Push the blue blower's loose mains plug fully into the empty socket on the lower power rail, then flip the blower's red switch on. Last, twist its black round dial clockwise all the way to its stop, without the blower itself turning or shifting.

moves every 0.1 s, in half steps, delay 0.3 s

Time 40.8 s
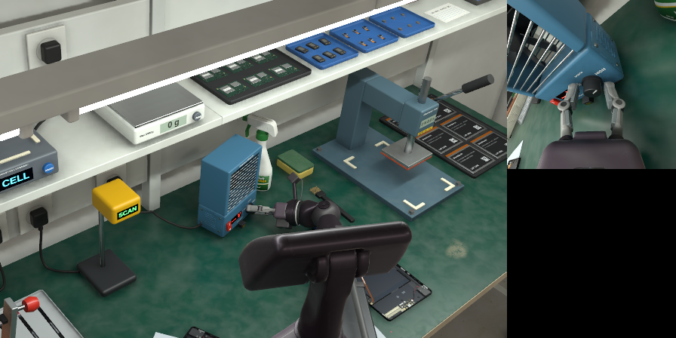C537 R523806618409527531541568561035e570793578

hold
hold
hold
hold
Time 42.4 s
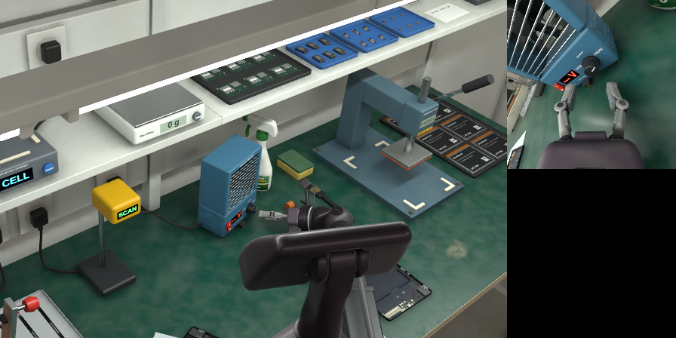C537 R532806612409527532541568561044e577793572

R525500483
R512500492
hold
hold
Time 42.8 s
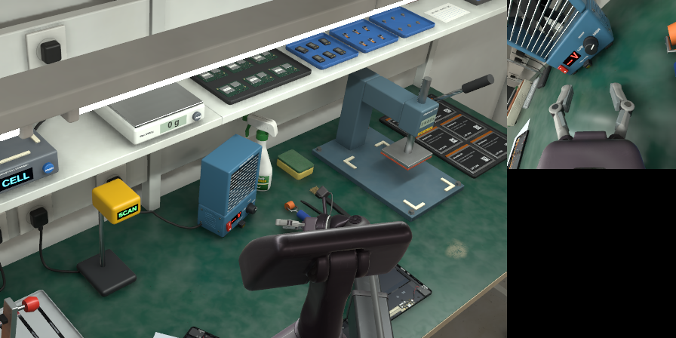C537 R542806605409527532541568561050e586793565

hold
hold
hold
hold
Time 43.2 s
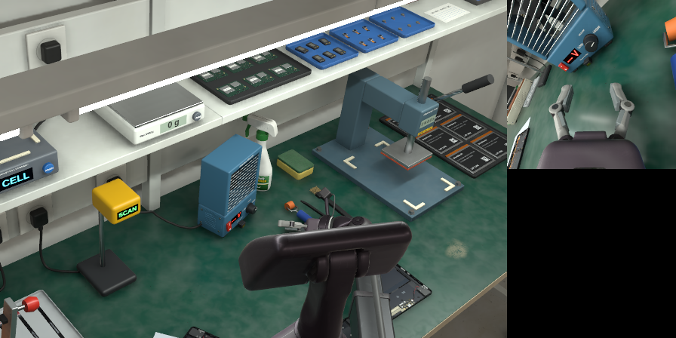C537 R543806604409527531541568561050e587793564

hold
hold
hold
hold
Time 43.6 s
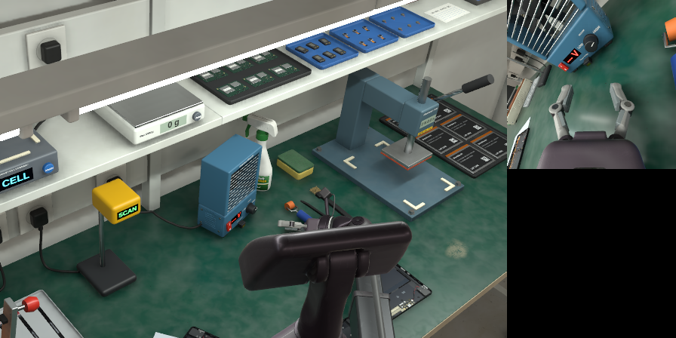C537 R542806604409527531541568561050e587793564

hold
hold
hold
hold
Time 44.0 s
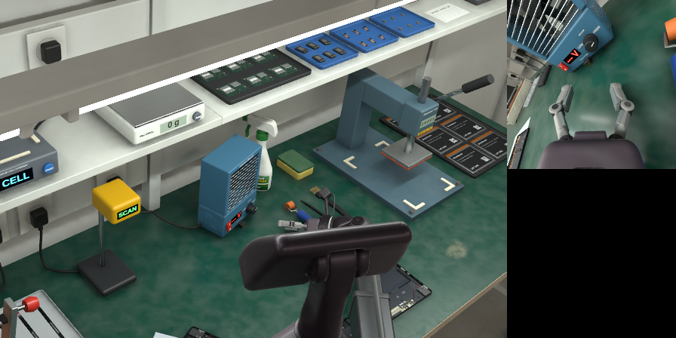C537 R542806604409527531541568561050e587793564

hold
hold
hold
hold
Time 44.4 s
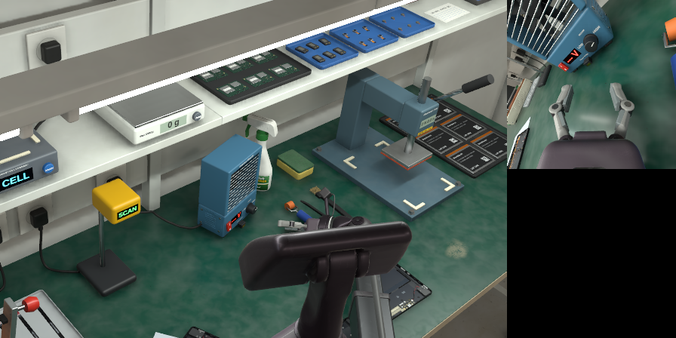C537 R542806604409527531541568561050e587793564

hold
hold
hold
hold
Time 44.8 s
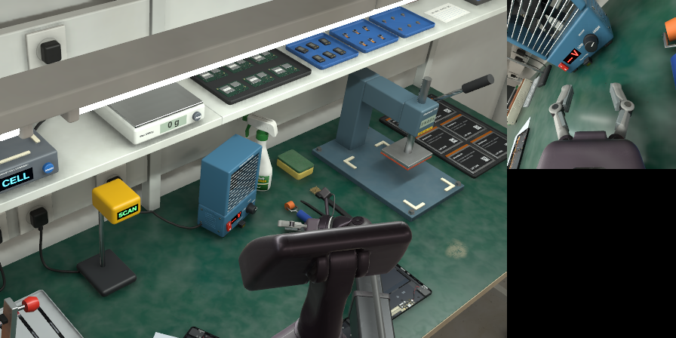C537 R542806604409527531541568561050e587793564

hold
hold
hold
hold
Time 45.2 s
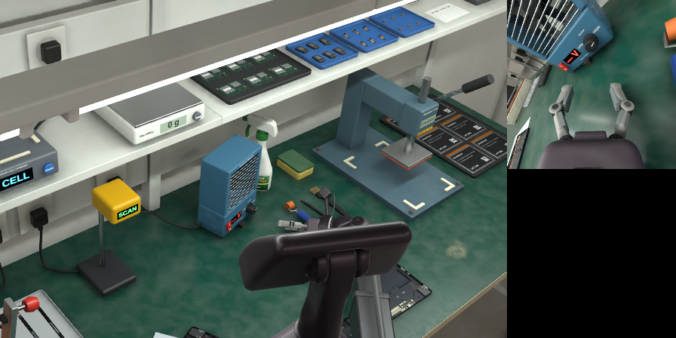C537 R542806604409527531541568561050e587793564

hold
hold
hold
hold
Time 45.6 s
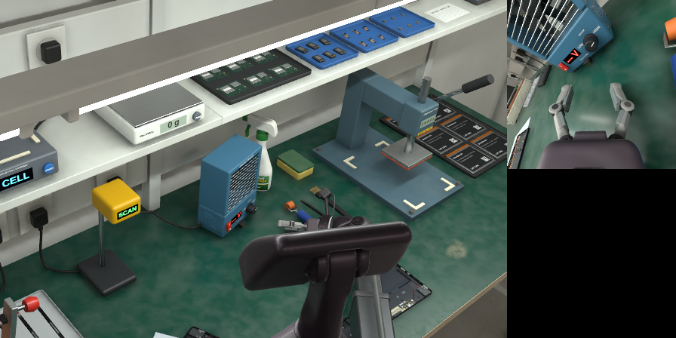C537 R542806604409527531541568561050e587793564

hold
hold
hold
hold
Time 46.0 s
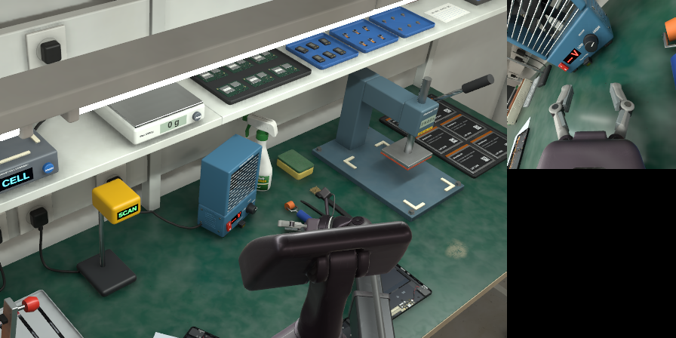C537 R542806604409527531541568561050e587793564

hold
hold
hold
hold
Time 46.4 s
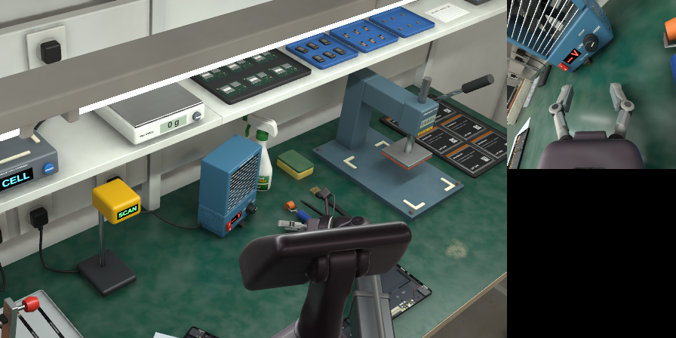C537 R542806604409527531541568561050e587793564

hold
hold
hold
hold
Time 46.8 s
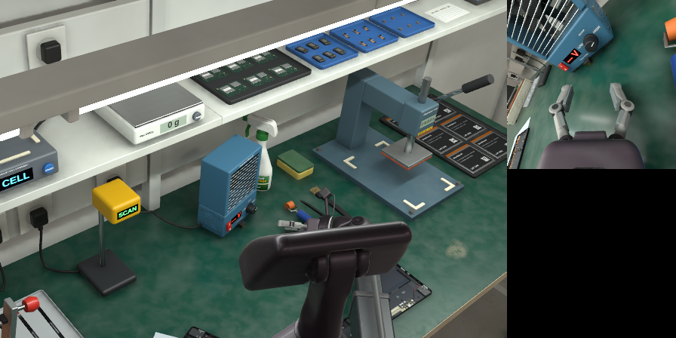C537 R542806604409527531541568561050e587793564

hold
hold
hold
hold
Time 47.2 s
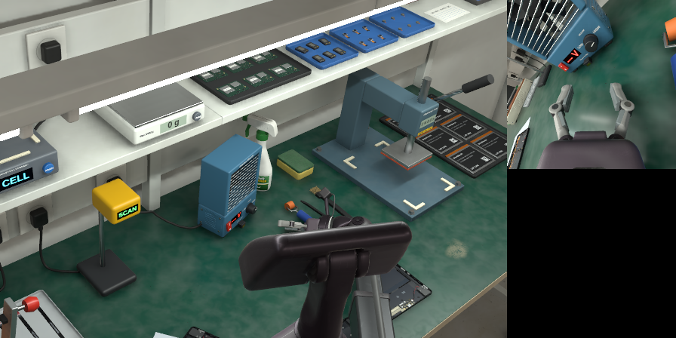C537 R542806604409527531541568561050e587793564

done
